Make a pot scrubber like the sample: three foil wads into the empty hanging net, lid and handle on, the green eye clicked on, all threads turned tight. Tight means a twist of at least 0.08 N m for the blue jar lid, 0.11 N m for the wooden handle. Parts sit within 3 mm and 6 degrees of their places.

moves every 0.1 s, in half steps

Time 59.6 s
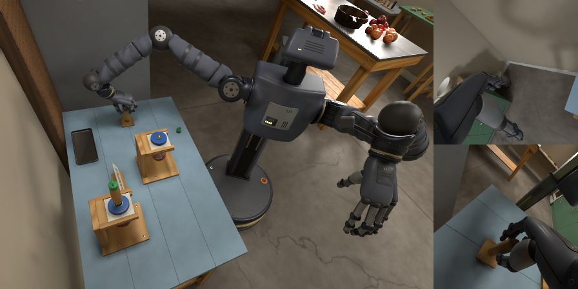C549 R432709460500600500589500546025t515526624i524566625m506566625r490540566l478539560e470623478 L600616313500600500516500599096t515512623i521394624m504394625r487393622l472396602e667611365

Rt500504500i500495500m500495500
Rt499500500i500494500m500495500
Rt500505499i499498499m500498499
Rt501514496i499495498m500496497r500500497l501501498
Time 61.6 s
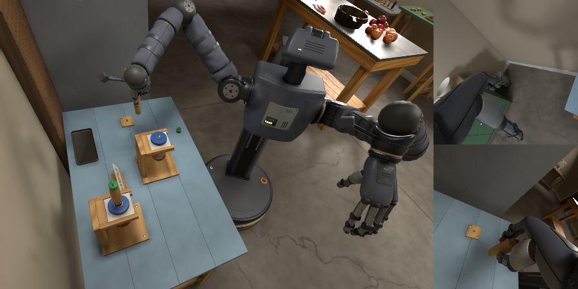C549 R452671438500600500479500598019t515529624i523563625m506563625r490542556l478542551e488595480 L600616313500600500516500599096t515512623i521394624m504394625r487393622l472396602e666611365

R539466453500436500500e508502520
R537466453500434500500
R537466451500434500500
R538466449498436500500
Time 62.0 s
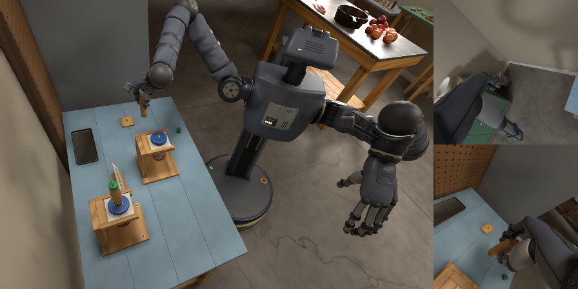C549 R460664428500600501439499579019t515529624i523563625m506563625r490542556l478542551e490595484 L600616313500600500516500599096t515512623i521394624m504394625r487393622l472396602e666611365

R540468449498436498500
R540470447500436498500
R538470445498438500500
R539472443498438500500
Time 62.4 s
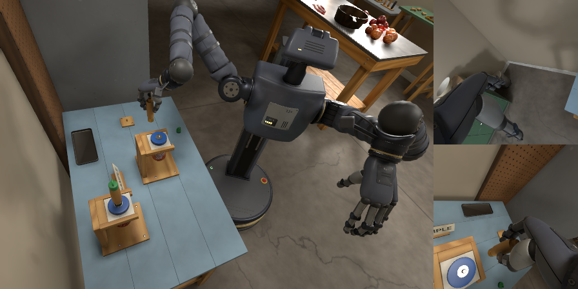C549 R469657416500600500409500541019t515529624i523563625m506563625r490542556l478542551e489596486 L600616313500600500516500599096t515512623i521394624m504394625r487393622l472396602e666611365

R539476443500438500500
R536482444500440498500
R531490451498450498500
R522502462498464500500
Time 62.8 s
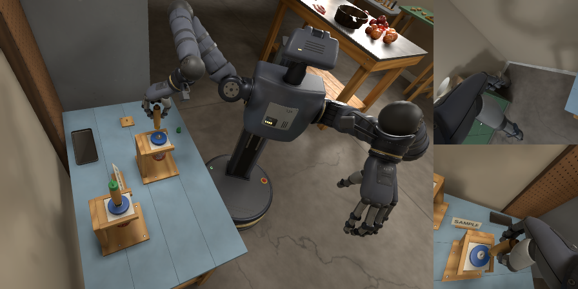C549 R477653404500600501400500497019t515529624i523563625m506563625r490542556l478542551e485600484 L600616313500600500516500599096t515512623i521394624m504394625r487393622l472396602e666611365

R513516478498480500500
R506522491498492500500
R502514498
hold
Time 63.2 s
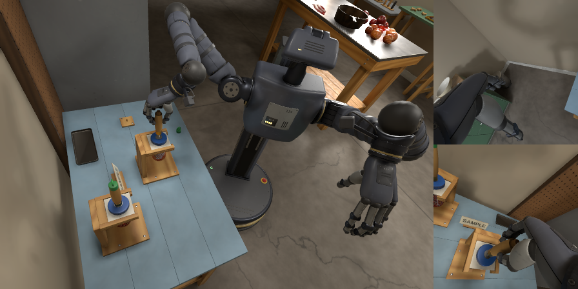C549 R478657401500600500401500488019t515529624i523563625m506563625r490542556l478542551e483602483 L600616313500600500516500599096t515512623i521394624m504394625r487393622l472396602e666611365

hold
R502502500
R502506500
R500506500
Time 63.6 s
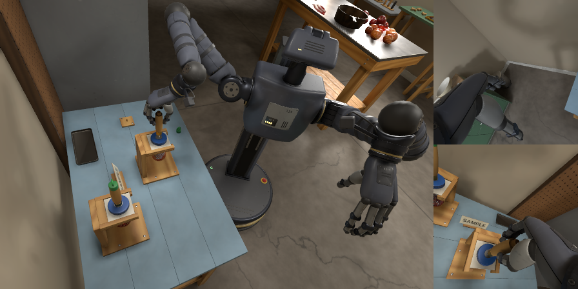C549 R479657401500600500401500488019t515529624i523563625m506563625r490542556l478542551e483602483 L600616313500600500516500599096t515512623i521394624m504394625r487393622l472396602e666611365

R500504500t501519494r500501500
R500504500
R500506500
R502506500e502494498
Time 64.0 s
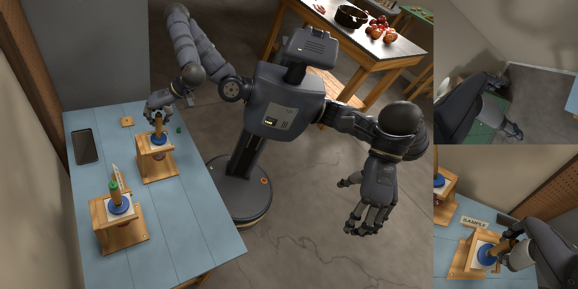C549 R479659401500600500401500488019t515529624i523563625m506563625r490543556l478542551e483602483 L600616313500600500516500599096t515512623i521394624m504394625r487393622l472396602e666611365

R502508500
R500508500
R500508500
R500508502
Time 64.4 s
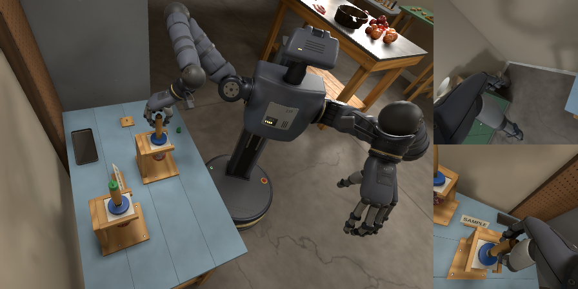C549 R479661401500600500401500488019t515529624i523563625m506563625r490543556l478542551e483602482 L600616313500600500516500599096t515512623i521394624m504394625r487393622l472396602e667610365

R502508502
hold
hold
hold
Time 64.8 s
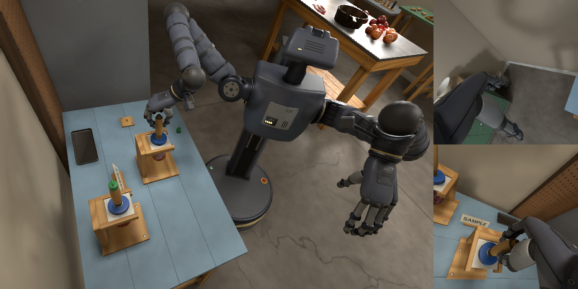C549 R479661401500600500401500488019t515529624i523563625m506563625r490543556l478542551e482602482 L600616313500600500516500599096t515512623i521394624m504394625r487393622l472396602e667610365

R500500500502526500500
R500500500502556500500
R500500498500578500500e525442423
R500500498500594500500
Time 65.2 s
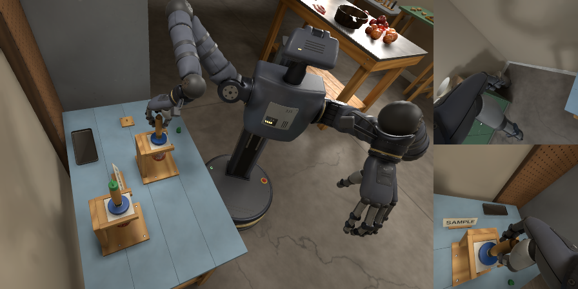C549 R479662401500600500406500534019t514529624i523562625m506563625r490543556l478542551e485594472 L600616313500600500516500599096t515512623i521394624m504394625r487393622l472396602e667610365

R500498500500600500500
R500498500500602500500e506486426
R500500502500602498500
R500500502500602498500
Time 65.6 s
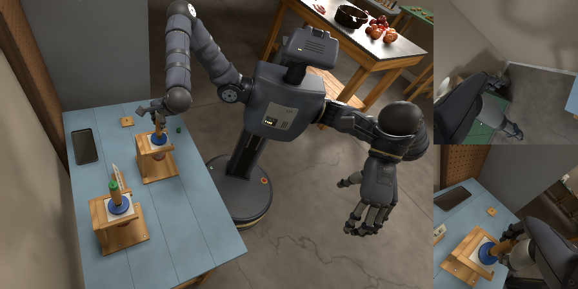C549 R479661402501600500449500586019t514529624i523562625m506563625r490543556l478542551e488589455 L600616313500600500516500599096t515512623i521394624m504394625r487393622l472396602e667611365

R500500500500602500500
R502500500500602500500e486514479
R502500500500602500500e476524497
R498502502500602500500
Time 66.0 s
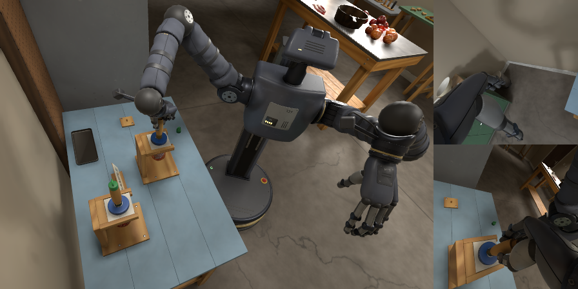C549 R479661401500600500525500597019t514529624i523562625m506563625r490543556l478542551e487591449 L600616313500600500516500599096t515512623i521394624m504394625r487393622l472396602e667611365

R498500502500602500500
R502498500500602500500e481516539
R504500501500602500500
R500500502500602500500e493510562
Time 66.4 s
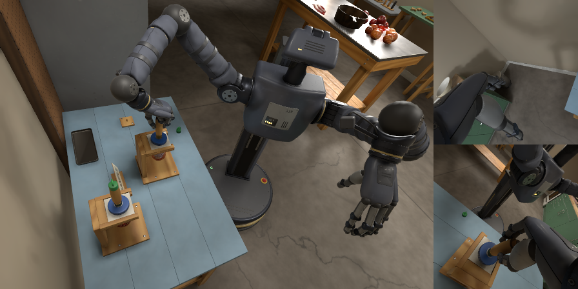C549 R479662402500600500591500541019t514529624i523562625m506563625r490543556l478542551e484593456 L600616313500600500516500599096t515512623i521394624m504394625r487393622l472396602e667611365

R500500502500602500500e499508571
R502500500500602500500e505510583
R502500500500602502500e514510589
R500500500500602500500e519514594
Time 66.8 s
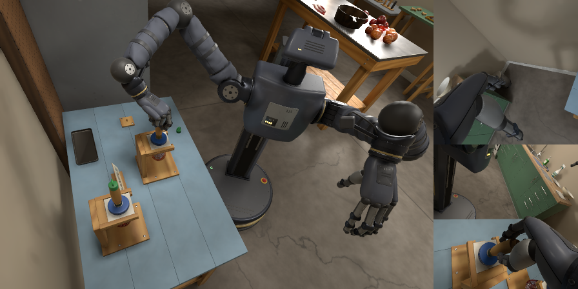C549 R479662402500600500593500464019t514529624i523562625m506563625r490543556l478542551e485595473 L600616313500600500516500599096t515512623i521394624m504394625r487393622l472396602e667611365

R500500500500602500500t503519494i499489496e525516595
R500500500500602500500e532516591
R500500500500602500500e542512581
R500498500500600500500e550498564
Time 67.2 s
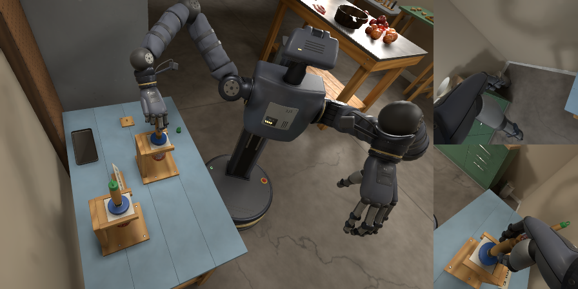C549 R479662402501600500541500409019t514529624i524562625m506563625r490543556l478542551e492598493 L600616313500600500516500599096t515512623i521394624m504394625r487393622l472396602e667611365

R500498498500586500500e548486541
R500498498500566500500e543478519
R500498498500536500500
hold
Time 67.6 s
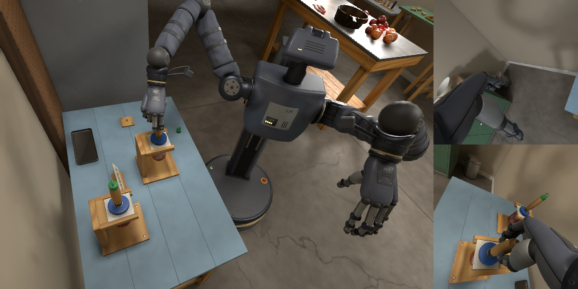C549 R479662402501600500503500400019t514529624i524562625m506563625r490543556l478542551e501595498 L600616313500600500516500599096t515512623i521394624m504394625r487393622l472396602e667611365

R500500500t504519495
R500500500500500500500
hold
Rt503515496i498493498m500493497
Rt501505499i499497499m500498499
